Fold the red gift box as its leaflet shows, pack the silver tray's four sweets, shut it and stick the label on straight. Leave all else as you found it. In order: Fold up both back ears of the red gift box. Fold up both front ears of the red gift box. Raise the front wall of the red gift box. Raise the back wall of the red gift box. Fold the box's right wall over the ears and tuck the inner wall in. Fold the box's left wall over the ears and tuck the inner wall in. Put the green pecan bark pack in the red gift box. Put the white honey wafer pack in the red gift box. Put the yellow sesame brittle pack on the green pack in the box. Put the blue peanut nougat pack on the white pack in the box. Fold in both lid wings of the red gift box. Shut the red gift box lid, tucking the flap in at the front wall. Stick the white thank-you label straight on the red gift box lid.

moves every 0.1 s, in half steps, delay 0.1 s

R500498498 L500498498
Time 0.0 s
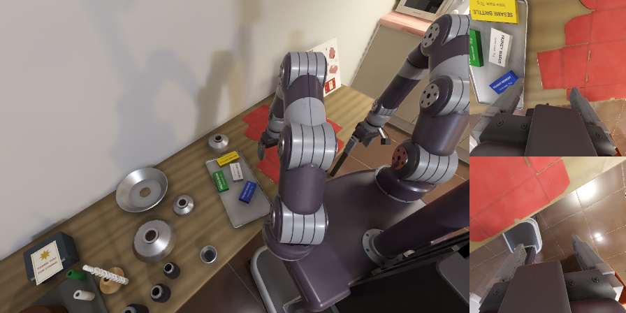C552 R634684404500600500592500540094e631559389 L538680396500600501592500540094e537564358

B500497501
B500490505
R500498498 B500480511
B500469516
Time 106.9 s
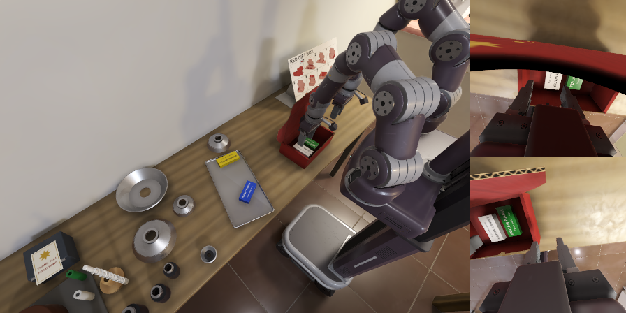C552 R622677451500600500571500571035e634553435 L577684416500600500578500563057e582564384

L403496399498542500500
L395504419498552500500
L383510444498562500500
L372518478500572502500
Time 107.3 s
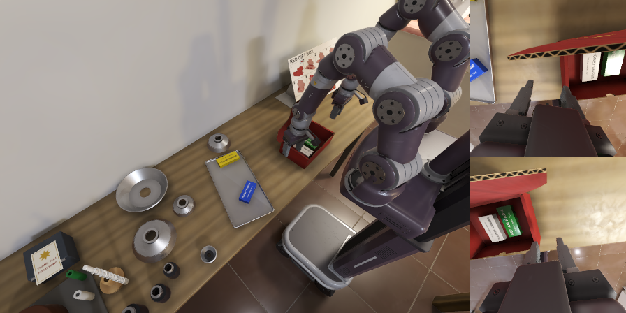C552 R622676451500600500571500571035e634553435 L556684399501600500594499533057e567563375

L368522506500578502500
L368526524500582502500
L366526528500582502500
L368526526500582502500
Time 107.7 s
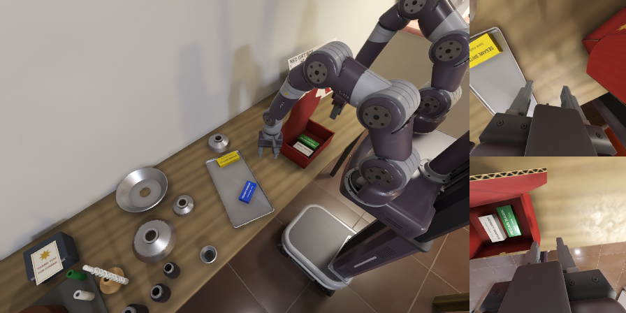C552 R622677451500600500570500571035e634553435 L528689401501600500598499478057e551573375

L370524526500580502500
L380522524500574502500
L394520521502566502500
L412518517502556502500
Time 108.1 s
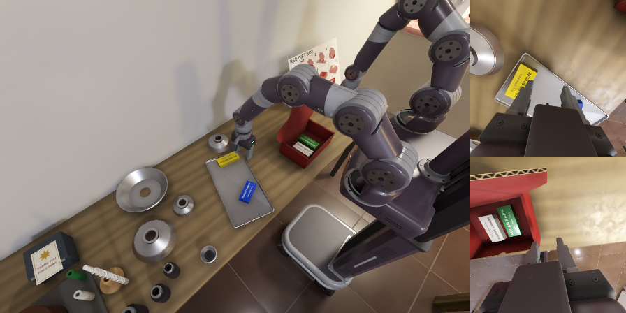C552 R622676451500600500570500571035e634552435 L503694406501600499572498430057e539589376

L430514515502544502500
L458508509502528502500
L482502502
hold
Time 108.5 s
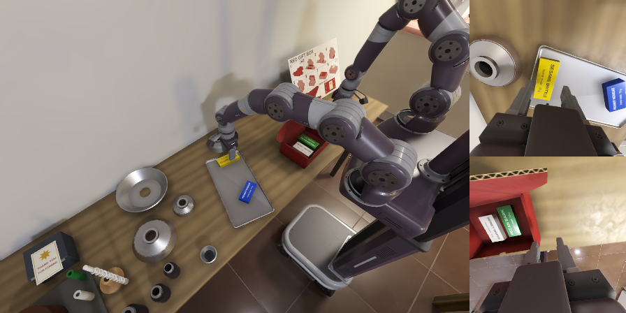C552 R622676451500600500570500571035e634552435 L490696409501600500550499414057e535598376

hold
L500524500500500502497
L498548502
L498554502500500502500
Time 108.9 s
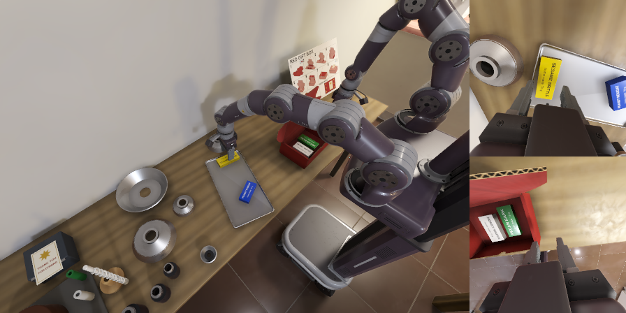C552 R622676451500600500570500571035e634552435 L490700409500600500550500414054e535602377

L498542500
L502522498
L502506498
hold
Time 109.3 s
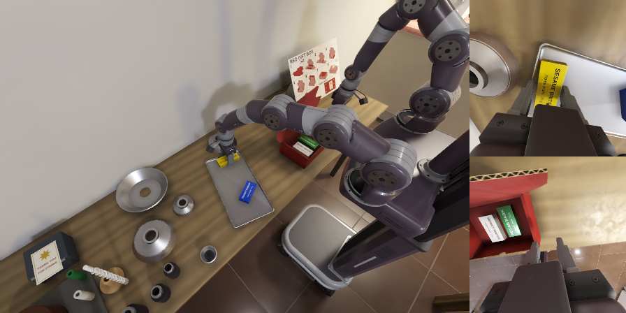C552 R622676451500600500570500571035e634552435 L489707409500600500550500414054e534607377

hold
L500498500500500500496
hold
hold
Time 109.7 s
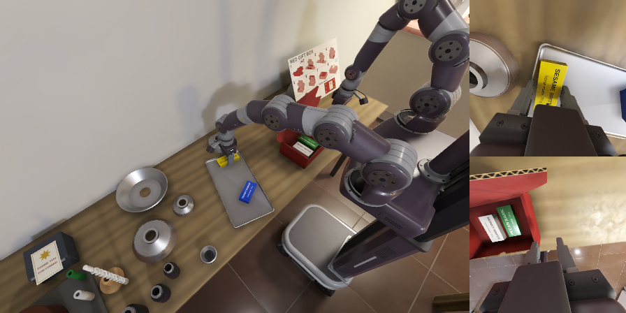C552 R622676451500600500570500571035e634552435 L489707409500600500550500414050e534608377

L502496498500500500496
hold
L502498498500500500496
hold
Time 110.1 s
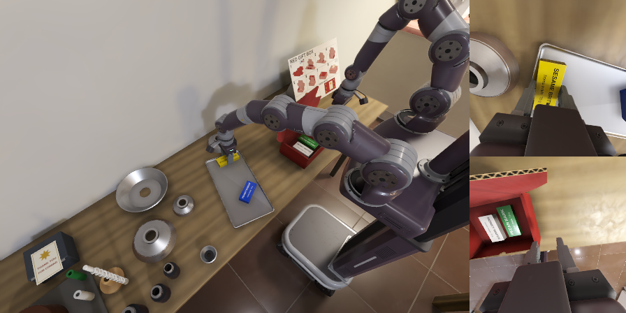C552 R622676451500600500570500571035e634552435 L489707409500600500550500414045e534607377

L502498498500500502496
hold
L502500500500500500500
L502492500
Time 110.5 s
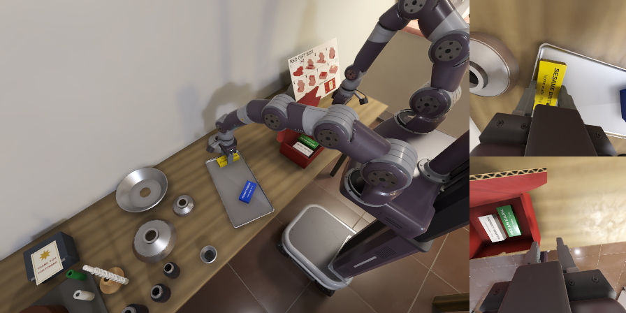C552 R622676451500600500570500571035e634552435 L489707409499600500550500414044e534607377

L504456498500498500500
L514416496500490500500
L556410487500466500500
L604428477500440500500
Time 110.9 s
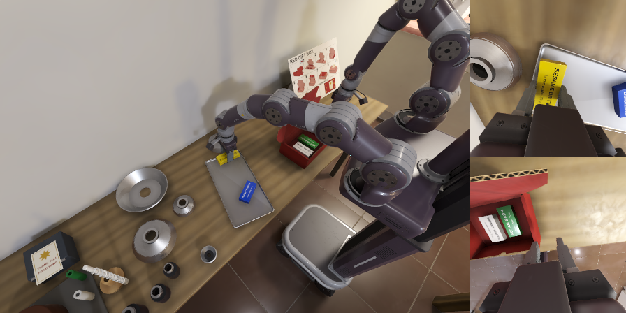C552 R622677451500600500570500571035e634552435 L491696409499600500555501417045e537593376

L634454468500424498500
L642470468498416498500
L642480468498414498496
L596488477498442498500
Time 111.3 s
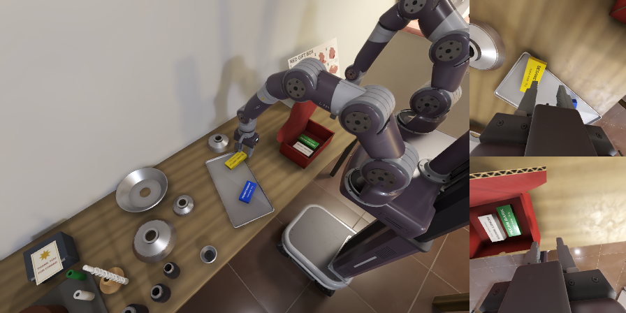C552 R622676451500600500570500571035e634553435 L518688403498600500590502457041e551573375

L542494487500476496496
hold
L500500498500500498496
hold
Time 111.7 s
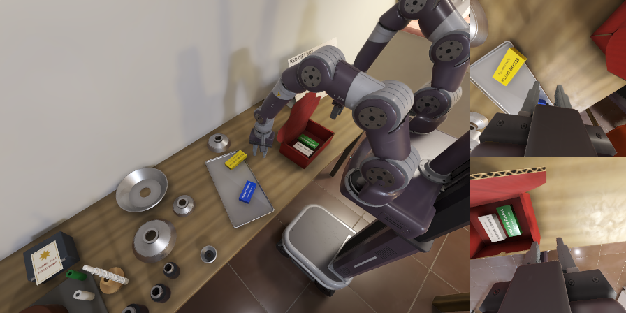C552 R622677451500600500570500571035e634553435 L526687401499600500597501475028e553571375

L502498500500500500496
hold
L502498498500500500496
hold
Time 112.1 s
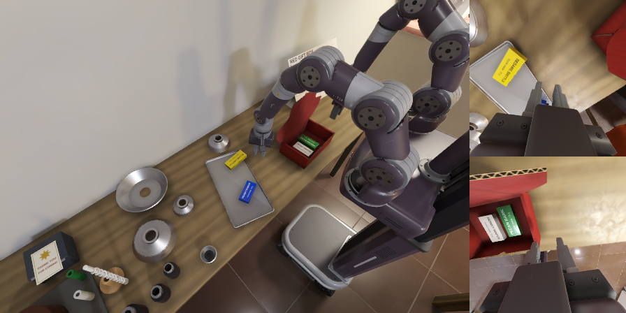C552 R622676451500600500570500571035e634552435 L526687401500600500597500475020e553571375

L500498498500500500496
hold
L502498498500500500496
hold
